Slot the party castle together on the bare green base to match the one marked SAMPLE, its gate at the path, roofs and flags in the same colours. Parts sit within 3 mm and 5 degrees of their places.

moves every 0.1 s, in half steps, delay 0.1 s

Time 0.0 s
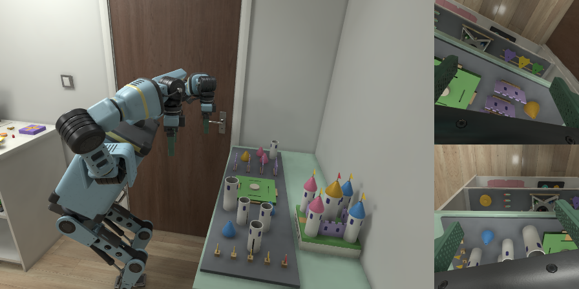C524 R464598472500600499492501600110e410564421 L490608557500600499492501600110e456577623

hold
R500496500 L500494500e506506501
R498484500e494482501 L498482500e518512498
R498468500e491466504 L498468499e521508495
R498454500500500498500e491458506 L500456498500500498500e518496490
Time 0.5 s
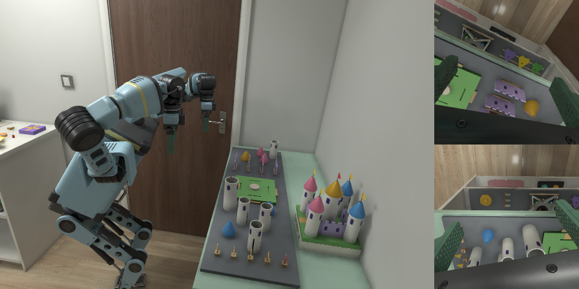C524 R463594472500600499492501600110e409560422 L490603557500600499492501600110e459578622

R498446500e492454508 L500446500e515488486
R498452500e493454506 L498452500e509482488
R500456500e495456503 L500456500e502472491
R500460500e495458503 L500460500e499466494
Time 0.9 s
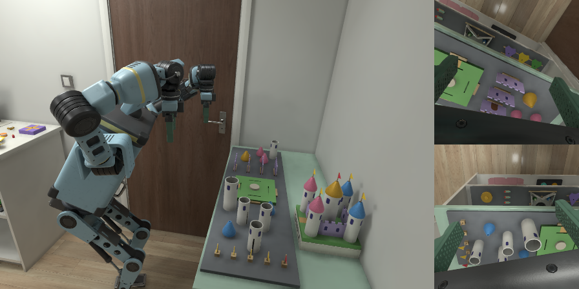C524 R463585472501600499492501600110e408553423 L489593557501600499492501600110e461576620

R500462500e494458501 L500462500e495464495
R500462500e494458501 L500462498e495462497
R500460500e493454504 L500460500e493460496
R502462500e495454503 L500462500e493460497
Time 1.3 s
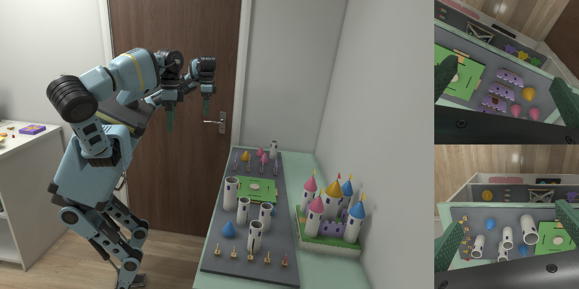C524 R463575472501600499492501600110e407543424 L489584557501600499492501600110e460568619

R502470500e498456500 L502472500e494466499
R504486501500500502500e500466498 L504488499e496476501
R504500501 L504502501500500502500
hold
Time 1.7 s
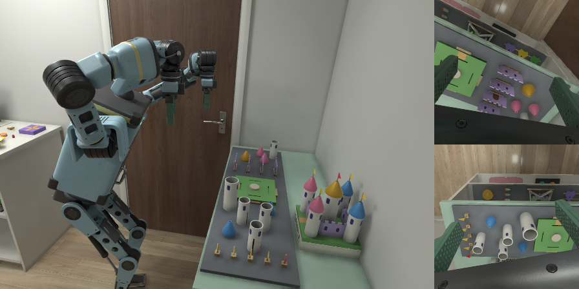C524 R463571472499600499492501600110e407533424 L490580557500600499492501600110e459561619

hold
hold
hold
hold
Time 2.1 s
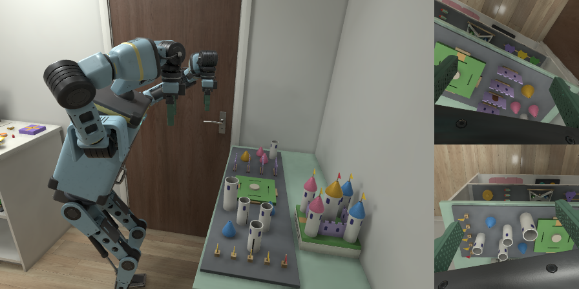C524 R463571472500600499492501600110e407534424 L490580557500600499492501600110e459561619

R501498496
R500496490501500498500
R496496484503502497500
R493494479503502497500e484510485
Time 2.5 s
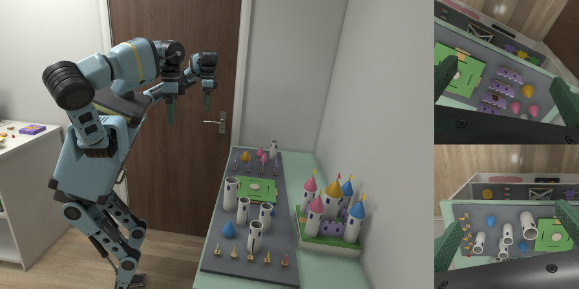C524 R463570470501600501492499600110e406535422 L490580557500600499492501600110e459561619

R494492473505502497500e478512485
R493492469507504496500e477518479
R491494463509504496500e475524473
R488494460511502493500e472528470
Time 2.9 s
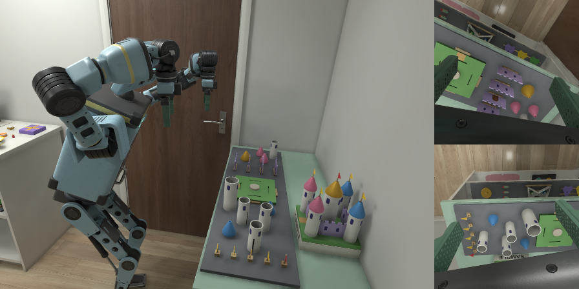C524 R462569463504600506495494600110e400539418 L490580557500600499492501600110e459561619

R488496458511502493500e472534468
R487500454511502495500e471538466
R487502452513500495500e473544463
R485504452515498492500e473550463
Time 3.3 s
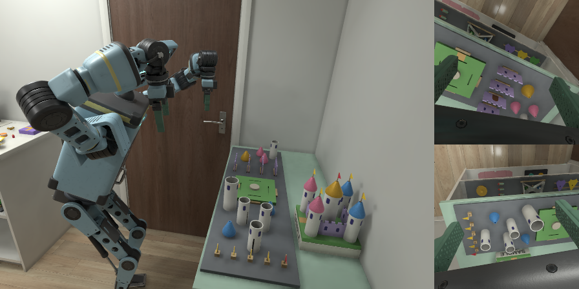C524 R459569455508599515495486599110e396545412 L490580557500600499492501600110e459561619

R485510454515498492500e477556464
R488514458517496494500e483562463
R491518461517492494500e490564465
R494524465517490494500e497566468
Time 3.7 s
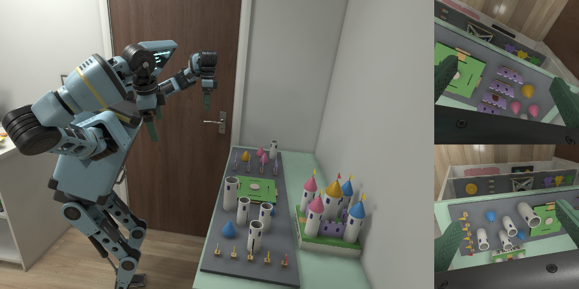C524 R456572444513595529490472595110e390562401 L490580557500600499492501600110e459561619

R499528471517490494500e505568470
R505530478515488494500e516570474
R512536483514488497500e527570477
R524542488515490501500e537570481
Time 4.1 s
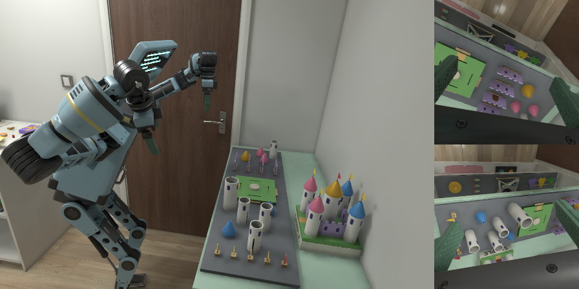C524 R457579439513590542480461590110e394578395 L490580557500600499492501600110e459561619

R536546496513494503500e548566487
R546554505510496506500e562564492
R553554514506498509500e565552497
R555554524503502514500e571548504
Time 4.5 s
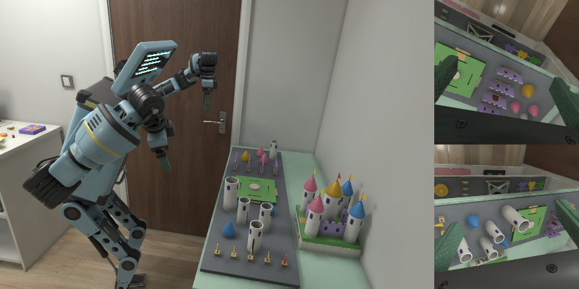C524 R465588440509586550478453586110e402589393 L490580557500600499492501600110e459561619

R557554532499502515500e574538509 Le498498500
R558552538495502514500e573528514
R560548545491502512500e579520520
R557544548488502511500e571512522
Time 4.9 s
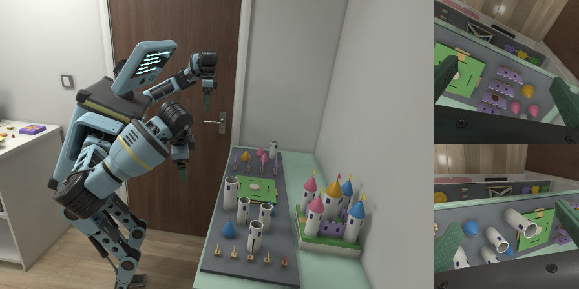C524 R478600447500588548484453587110e418597395 L490580557500600500492500600110e459561619

R551540550486502510500e570502527
R544534549483502508500e567498530
R540526548481502505500e561490531
R538524547480502503500e555482532
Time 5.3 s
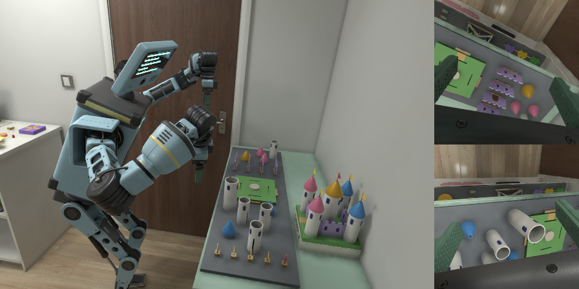C524 R489608458495593537488462592110e435598401 L490580557500600499492501600110e459561619

R533522546480502503500e551484531
R530518542480502501500e547480532
R527514535479500499500e543476533
R524508531481500496500e536476531
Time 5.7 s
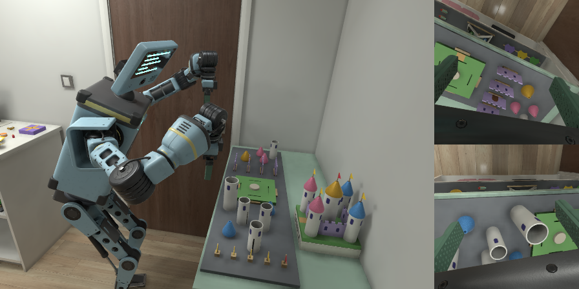C524 R497612468494598520490479597110e449593411 L490580557500600499492501600110e459560619

R519510526481502496500e529478526
R518506523483502496500e527478527
R517502519485502495500e522478524
R514502515486502495500e514480517
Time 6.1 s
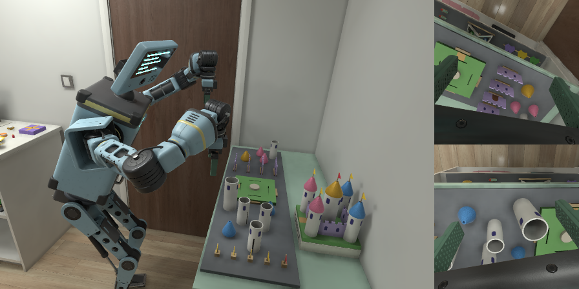C524 R501614473497600506491493599110e455588416 L490580557500600499492501600110e459560619

R509502512489502496500e511486514
R506500509493502497500e509492510
R505502505496500499500e506496507
R502500501498500499500e503492505
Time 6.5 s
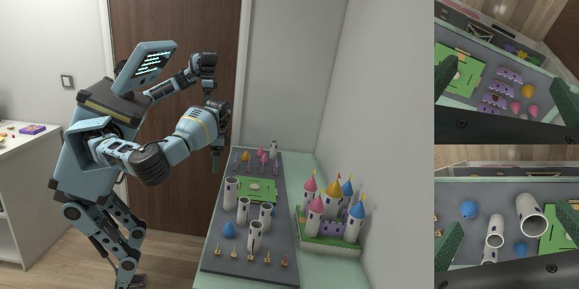C524 R502614475499600501492499600110e457586419 L490580557500600499492501600110e459561619

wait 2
R500500500500500500500
hold
L501502506
L509512520e494500520
